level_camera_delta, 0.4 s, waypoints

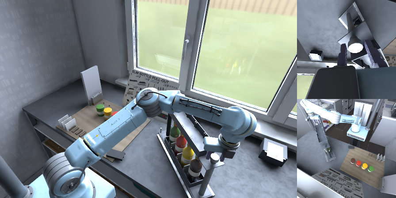R 282 570 412, -2 100 2, -99 -3 15, 41. Base. Camera 886, 1 58 81, 100 -1 0

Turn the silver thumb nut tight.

R495500516500398500500 B500500500
